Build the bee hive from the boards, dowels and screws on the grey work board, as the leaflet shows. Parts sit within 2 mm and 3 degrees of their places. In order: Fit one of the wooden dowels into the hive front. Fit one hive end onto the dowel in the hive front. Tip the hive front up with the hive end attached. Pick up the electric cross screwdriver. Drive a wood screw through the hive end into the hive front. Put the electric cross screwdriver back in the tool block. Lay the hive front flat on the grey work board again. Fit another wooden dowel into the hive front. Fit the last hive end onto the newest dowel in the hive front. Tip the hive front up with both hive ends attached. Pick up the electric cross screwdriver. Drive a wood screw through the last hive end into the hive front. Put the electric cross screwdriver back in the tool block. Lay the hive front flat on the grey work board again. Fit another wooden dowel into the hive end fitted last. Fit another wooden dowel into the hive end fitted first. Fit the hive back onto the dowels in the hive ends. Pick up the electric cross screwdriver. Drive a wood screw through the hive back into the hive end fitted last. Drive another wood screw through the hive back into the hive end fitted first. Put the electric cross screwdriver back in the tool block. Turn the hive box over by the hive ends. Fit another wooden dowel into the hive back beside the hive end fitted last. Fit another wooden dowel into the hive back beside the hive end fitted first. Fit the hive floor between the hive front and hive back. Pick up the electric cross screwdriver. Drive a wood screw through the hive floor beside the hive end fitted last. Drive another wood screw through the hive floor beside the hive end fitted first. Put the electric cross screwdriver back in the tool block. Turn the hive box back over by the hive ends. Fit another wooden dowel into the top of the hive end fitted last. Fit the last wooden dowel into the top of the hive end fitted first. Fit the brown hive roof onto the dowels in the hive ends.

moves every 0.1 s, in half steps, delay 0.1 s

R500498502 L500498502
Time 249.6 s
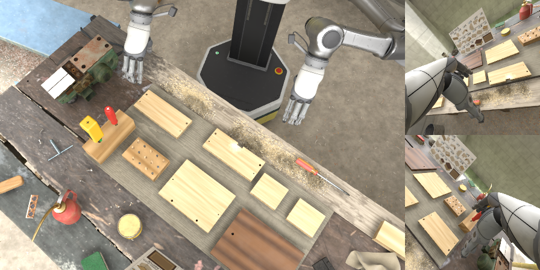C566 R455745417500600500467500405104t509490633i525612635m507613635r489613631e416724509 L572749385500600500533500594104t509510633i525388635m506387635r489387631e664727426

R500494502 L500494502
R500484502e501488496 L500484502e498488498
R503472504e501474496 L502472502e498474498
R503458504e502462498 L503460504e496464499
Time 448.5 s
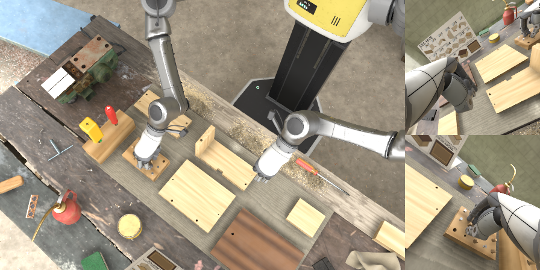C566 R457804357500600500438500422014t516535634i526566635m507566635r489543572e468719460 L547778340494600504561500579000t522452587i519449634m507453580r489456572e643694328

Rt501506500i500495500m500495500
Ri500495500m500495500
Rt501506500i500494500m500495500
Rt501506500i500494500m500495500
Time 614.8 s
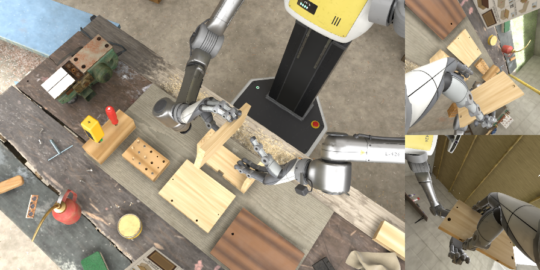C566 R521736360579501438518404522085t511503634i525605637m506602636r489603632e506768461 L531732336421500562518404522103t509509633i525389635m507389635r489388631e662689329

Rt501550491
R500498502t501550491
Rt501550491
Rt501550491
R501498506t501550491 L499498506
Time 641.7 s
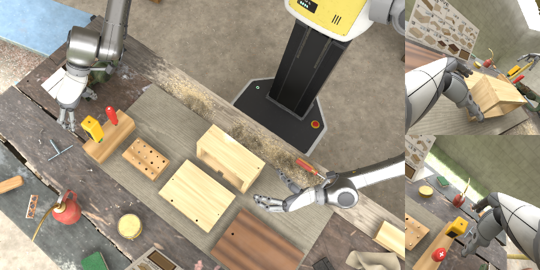C566 R410749376500600500446500416102t509492633i525611635m507609636r490543571e460674477 L556788331428533560564499577104t509510633i524389635m507388636r488388631e684745354

Rt502511500i500491500m500490500
Rt502510500i500490500m500490500
Rt502510500i500490500m500489500
Rt501505500i500489500m500495500
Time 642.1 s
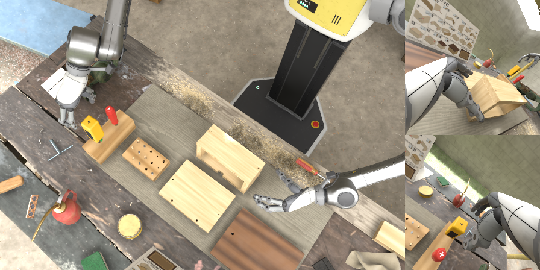C566 R410749376500600500446500416072t511507634i526597636m507594636r490543571e460674477 L556788331428533560564499577104t509510633i524389635m507388636r488388631e684745354

Rt501504500i500496500m500496500
Rt501503500i500496500
Rt500507500i500498500m500495499
Rt500501500i500499500m500499500
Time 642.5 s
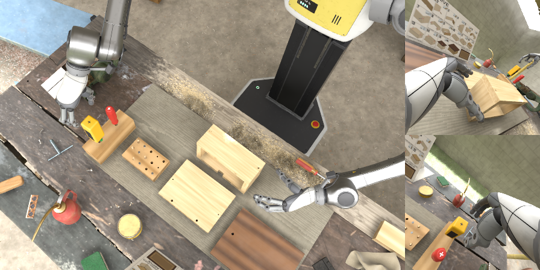C566 R410749376500600500446500416061t512512634i525591636m507589635r490543571e460674477 L556788331428533560564499577104t509510633i524389635m507388636r488388631e684745354

Rt500504500i500498500m500498500
R502500500t500498500i500499500m500502500 L499498504
R509508493498502502500 L489498509500500502500
R516520484499504506500 L478500515498500502500
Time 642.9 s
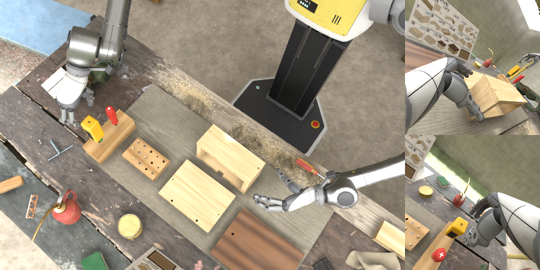C566 R410749376500600499445499416059t513514634i525589636m507589635r490543571e460674476 L556788331428533560564499577104t509510633i524389635m507388636r488388631e684745354

R514538486 L474502520
R509552493500502502500 L474504520
R502560498e503534479 L478508519
R500562500 L481508521
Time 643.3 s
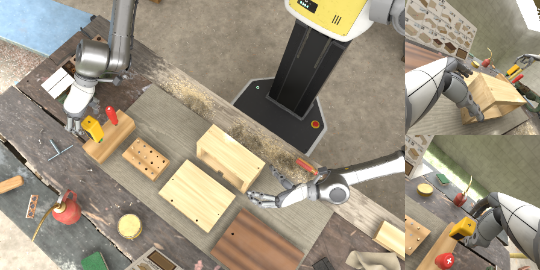C566 R412760373497600500444498417061t512512634i525589636m507590635r490543571e460680473 L549789335427533560564500577104t509510633i524389635m507388636r488388631e680749355

R500564502 L483508520
R500562502 L482506518
R500552502 L486504514
R502542502 L493502507
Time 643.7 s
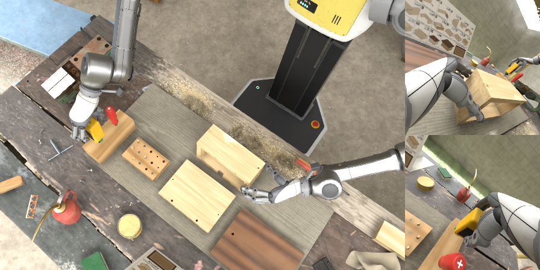C566 R412772373498600500444498417061t512512634i525589636m507590635r490543571e460687470 L546791339427533560564500577104t509510633i524389635m507388636r488388631e678752356

R502528502 L499500504
R502514502
hold
hold
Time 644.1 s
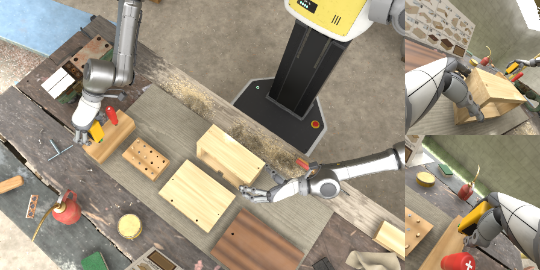C566 R412778373497600499444498417061t512512634i525589636m507590635r490543571e460692469 L545791339427533560564500577104t509510633i524389635m507388636r488388631e677753357

L500498502
Rr499501500
Rt500502500i500499500m500498500 Lt500499501i500502501m500501500r500503500
Rt501505500i500495500m500495500 Lt501496501i500506500m500504500r500506500
Li500505500
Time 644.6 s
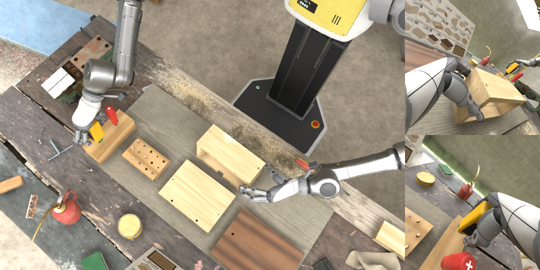C566 R412778373497600499444498417060t512513634i525589636m507589635r489544571e460692469 L545791339427533560564500577103t509508634i524389635m507389636r488389631e677753357

Rt501505500i500495500m500495500 Lt501496500m500505500r500506500
Rt501504500i500495500m500495500 Lt501496500i500503500m500505500r500506500
Rt501504500i500495500m500495500 Li500505500m500505500r500506500
Rt501504500i500494500m500495500 Lm500505500r500506500
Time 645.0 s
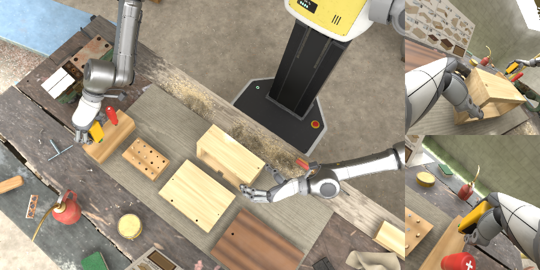C566 R412778373497600499444498417047t513519634i525582636m506582635r489544571e460692469 L545791339427533560564500577092t510503634i524396636m507395635r488397631e677753357

Rt501504500i500494500m500495500 Lt500501500i501504500m500505500r500506500
Rt501504500i500494500m500495500 Li501500500m500505500r500501500
Rt500499500i500499500m501500500 Lm500505500
Rt501516497i499491498m500493498r501500499 Lt500498500i500501500m499500500r500501500
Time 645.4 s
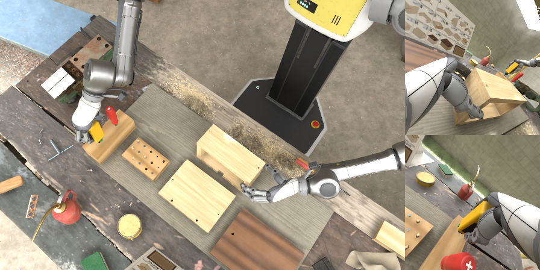C566 R412778373497600499444498417040t514522634i526577636m507578636r489544571e460692469 L545791339427533560564500577089t510505634i525399635m507400635r488400631e677753357

Rt503533490i498483495m499485494r500500497 Lt501480502i499511501m500504500r500504501
Rt505544482i497476492m499478491 Lt502461499i499521500m500510499r500506501
Rt505543483r500500497 Lt503448495i498528498m500516498r500508500
R504494501t505543482i498475492m499478491r500500497 Lt503450495
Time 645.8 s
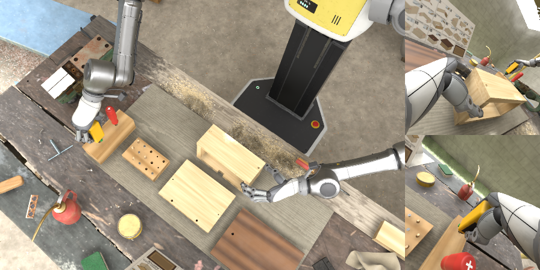C566 R412778373497600499444498417036t514525634i525577635m507577635r489544568e460692469 L545791339427533560564500577084t510501634i525401636m507400635r488400631e677753357

R504478501498502500500t505543482r500500497 Lt503450494i498528498m500516498r500508500
R506458503t505543482r500500497e498472502 Lt503450494r500508500
R506432503t505543482r500501497 Lt503450494
R508414503t505543482r500501497 Lt502450494
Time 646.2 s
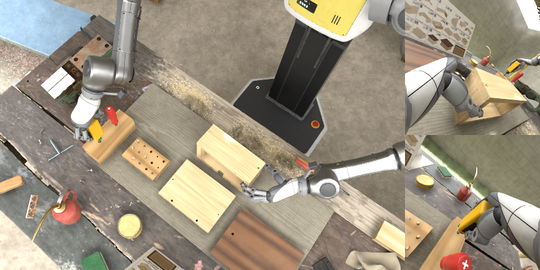C566 R412773373497600498443497418035t514525634i526576636m506577635r489544565e460689471 L545791339427533560564500577083t510501634i525402636m507401635r488401631e677752357

R516414498t505543482r500501497 Lt502450494r500509500
R527424490t505543482r500501497 Lt502450494
R553456473502498500500t505543482 Lt502450494
R577490458t505543482r500501499e509496462 Lt502450494
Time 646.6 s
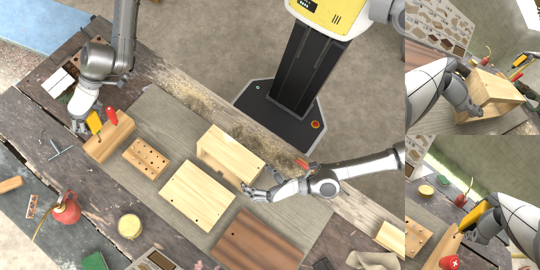C566 R418756370497600498443497418035t514525634i526576635m506577635r489546561e460678473 L545791339427533560564500577083t510501634i525402636m507401635r488401631e677752357

R590508448502498498500t505543482e512504454 Lt502450494
R590508448t505543482i496475492e514506452 Lt502450494
R590506448500498498500t505543482 Lt502450494
R590510450500496498500t505543482 Lt502450494
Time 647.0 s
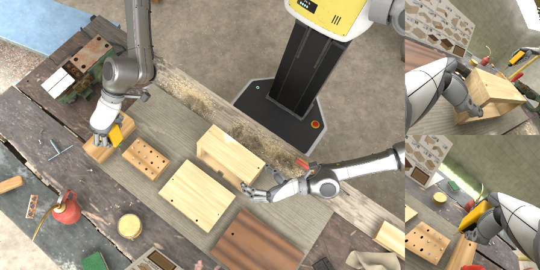C566 R437759358498600499444498417035t514525634i525577636m506577635r489546560e462679465 L545791339427533560564500577083t510501634i525402636m507401635r488401631e677753356

R588508450500496498500t504543482 Lt502450494
R587512452502498498500t504543482e521514447 Lt502450494
R571518460502498498500t504543482e522516449 Lt501450494
R553526471t504543482e519522457 Lt501450494
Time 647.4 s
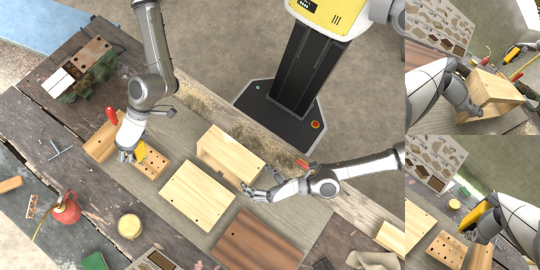C566 R455762347500600500446500416035t514525634i525577636m506577635r489546560e466682454 L545791339427533560564500577083t510501634i525402636m507401635r488401631e677752357

R527524488t504543482e511522476 Lt501450494
R510514499t504543482e505518489 Lt501450494
Rt504543482e503508494 Lt501450494
Rt504543482 Lt501450494
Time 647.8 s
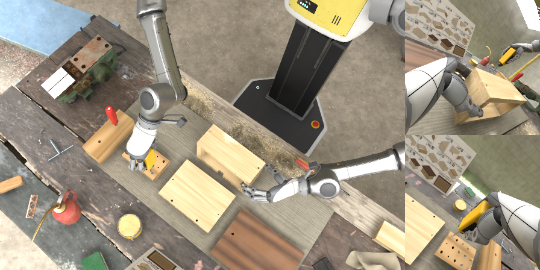C566 R458767345500600500446500416035t514525634i525577636m506577635r489546560e467685452 L545791339427533560564500577083t510501634i525402636m507401635r488401631e677753357

Rt504543482 Lt501450494
Rt504543482 Lt501450494
Rt503543482 Lt501450494
Rt503543482 Lt501450494
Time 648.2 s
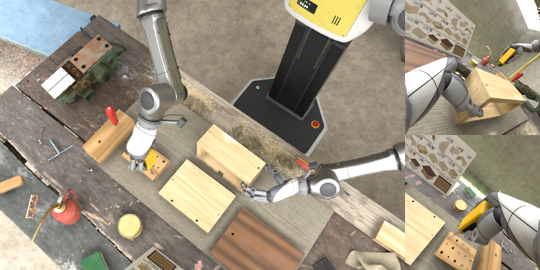C566 R458767345500600500446500416035t514525634i525577636m506577635r489546560e467685452 L545791339427533560564500577083t510501634i525402636m507401635r488401631e677753356

R501496504t503543482 Lt501450494
Rt503543482m500478492 Lt500450494i499528498
R501496504t503543482 Lt500450494
Rt503543482 Lt500450494m499516499
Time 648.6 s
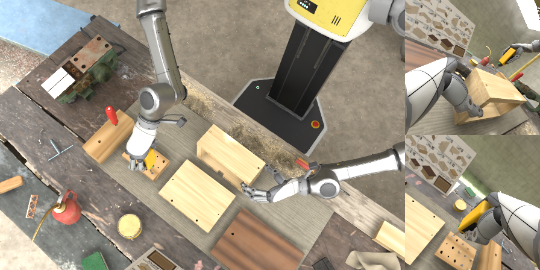C566 R458767345500600500446500416035t514525634i525577636m506577635r489546560e467685452 L545791339427533560564500577083t510501634i525402636m507401635r488401631e677753356

Rt503543482 Lt500450494
Rt503543482 Lt500450494
Rt503543482 Lt500450494
Rt503543482 Lt500450494
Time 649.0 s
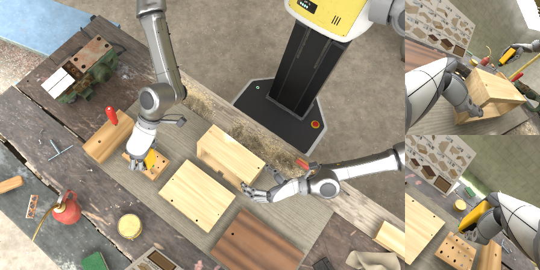C566 R458767346500600500446500416035t514525634i525576636m507577635r489546561e467685452 L545791339427533560564500577083t510501634i526402636m506401635r488401631e677753356

Rt503543482 Lt500450494r501509500
Rt503543482 Lt500450494
Rt502543482 Lt500451494
Rt502543482 Lt500451494
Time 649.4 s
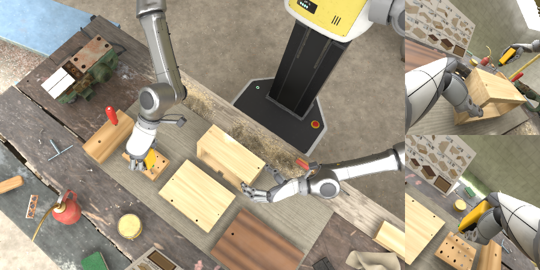C566 R458767346500600500446500416035t514525634i525576636m507577635r489546561e467685452 L545791339427533560564500577083t510501634i526402636m506401635r489401631e677753356

Rt502543482 Lt500451494
R501498504t502543482i498475492 Lt500450494m500516499
R499504504498500498500t502543482 Lt500450494
R499510504496500497500t502543482 Lt500451494
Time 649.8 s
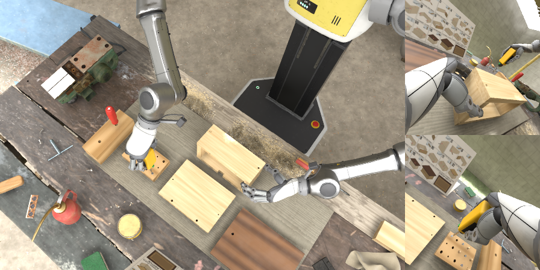C566 R458767346500600500446500416035t514525634i526576636m507577635r489546561e467686452 L545791339427533560564500577083t510501634i526402636m507401636r489401631e677753356

R499510504t502543482m499478491 Lt500451494
R501506504t502543482 Lt500450494
R502502502t502543482 L502498502500502502500t500450494
R503502504t502543482 Lt500450494
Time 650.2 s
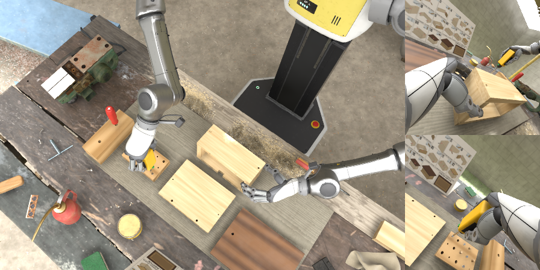C566 R458770346501600498446499416035t514525634i526576636m507577635r489546561e466688453 L545791339427532560564500577083t510501634i526402636m507401636r489401631e677753356

R501504504t502543482 Lt500451494r500509500
R501506504t502543482 Lt500451494
Rt502543482 Lt500451494
R500508502t502543482 Lt499451494
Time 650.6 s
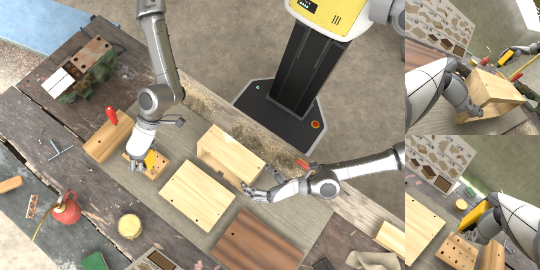C566 R458770346501600498446499416035t514525634i526576636m507577635r489546560e466688453 L545791339427532560564500577083t510501634i526402636m507401636r489401631e677753356

Rt502543482 Lt499451494
R501504504t502543482 Lt499451494
Rt502543482 Lt499451494
R501506504t502543482 Lt499451494
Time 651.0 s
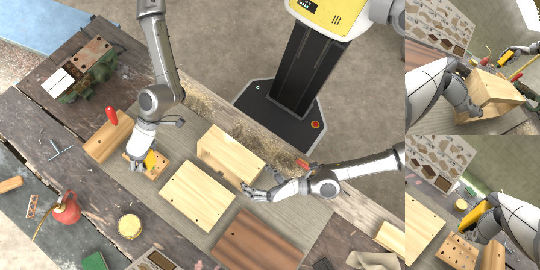C566 R458770346501600498446499416035t514525634i526576635m507577635r489546560e467688453 L545791339427532561564500577083t510501634i526402636m507401636r489401631e677753356

Rt502543482 Lt499451494
R501504504t502543482 Lt499451494
R501502504t502543482 Lt499451494
R501498504t502543482 Lt499451494
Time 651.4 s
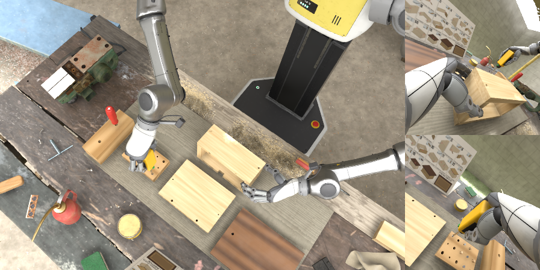C566 R458770346501600498446499416035t514525634i526576635m507577635r489546560e467688453 L545791339427532561564500577083t510501634i526402636m507401636r489401631e677753356

R501490504t502543482 Lt499451494
R501480504t502543482 Lt499451494
R502464502t502543482 Lt499450494m500515498
R502450502t502543482 Lt499450494
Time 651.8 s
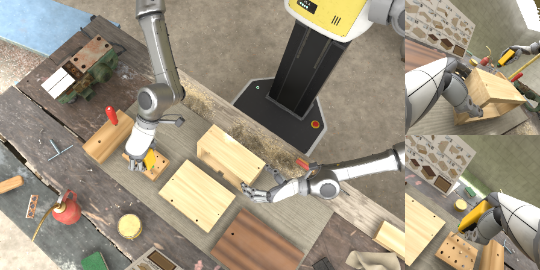C566 R458767346501600498446499416035t514525634i526576636m507577635r489546560e466686453 L545791339427532561564500577083t510501634i526402636m507401636r489401631e677753356

R503434504t502543482e502458500 Lt499450494
R511422505t502543482e504448499 Lt499450494
R531410502t502543482e506446499 Lt499450494
R545404502t502543482e510444497 Lt499450494
